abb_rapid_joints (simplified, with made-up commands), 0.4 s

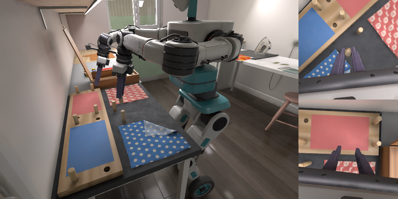R joints 94 44 -94 98 75 -75 58, 576 -208 126, 37 2 -93, -3 -100 -3, 45. L joints 93 29 -87 106 -96 84 -132, 467 56 146, 20 -12 -97, -49 -87 1, 18. Torso joints 317. Base. Camera 523 722 475, -26 -84 -49, -95 31 -3
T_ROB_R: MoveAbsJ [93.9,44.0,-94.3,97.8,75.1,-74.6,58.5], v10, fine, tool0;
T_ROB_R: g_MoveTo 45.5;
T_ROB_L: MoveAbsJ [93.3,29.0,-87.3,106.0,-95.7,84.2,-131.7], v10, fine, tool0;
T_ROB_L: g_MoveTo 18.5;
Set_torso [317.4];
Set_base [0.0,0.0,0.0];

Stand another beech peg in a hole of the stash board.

T_ROB_R: MoveAbsJ [93.2,41.5,-95.1,107.6,69.9,-69.6,57.9], v300, fine, tool0;
T_ROB_L: MoveAbsJ [92.2,20.7,-87.6,82.5,-96.2,81.6,-146.4], v300, fine, tool0;
T_ROB_L: g_MoveTo 14.5;
Set_torso [316.0];
